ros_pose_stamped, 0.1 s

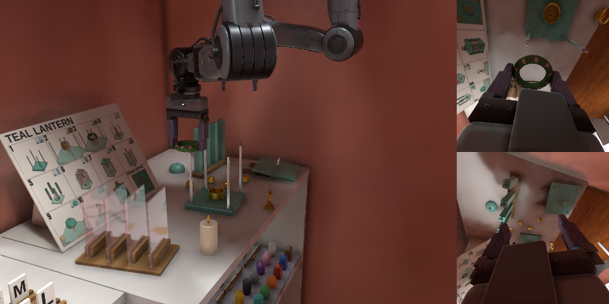R 360 -289 290, 0 0 -100, -80 -60 0, 94. L 248 114 205, 1 0 -100, -98 -22 -1, 74. Base. Camera -463 950 522, 55 -78 -30, -82 -57 0
right_pose: {position: {x: 0.3598, y: -0.2895, z: 0.2903}, orientation: {x: -0.895, y: 0.446, z: 0.000, w: 0.001}}
right_gripper: {position: 0.0940}
left_pose: {position: {x: 0.2479, y: 0.1141, z: 0.2054}, orientation: {x: -0.782, y: 0.624, z: -0.002, w: 0.002}}
left_gripper: {position: 0.0740}
base: {forward: 0.0000, left: 0.0000, turn_left: 0.000}

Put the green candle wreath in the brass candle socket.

right_pose: {position: {x: 0.3600, y: -0.2894, z: 0.2903}, orientation: {x: -0.895, y: 0.446, z: 0.000, w: 0.001}}
left_pose: {position: {x: 0.2437, y: 0.0575, z: 0.2071}, orientation: {x: -0.790, y: 0.614, z: 0.001, w: 0.000}}
left_gripper: {position: 0.0640}
base: {forward: 0.0000, left: 0.0001, turn_left: 0.000}
